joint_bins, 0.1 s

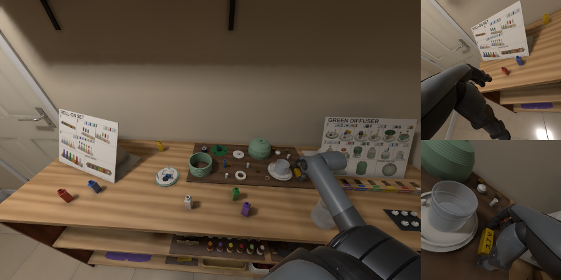R joints -20 35 31 103 31 -65 17, 365 -653 24, 0 -1 -100, 79 -61 0, 40, tips 17 8 124, 27 85 125, 6 43 75, -13 40 67. L joints -6 57 37 135 67 -99 20, 426 429 291, 0 1 -100, -100 0 0, 96, tips 17 13 122, 29 -106 123, 6 -107 125, -18 -107 121. Torso joints 704. Base. Head -25 38. Camera 127 -35 611, 71 -34 -62, -43 -90 0

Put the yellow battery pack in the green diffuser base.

128 129 129 130 129 126 129 106 128 128 128 128 128 128 128 128 128 128 128 128 128 128 128 128 128 128 128 255 128 128 128 128 128 128 128 128 128 128 128 128 128 128 128 128 128 128
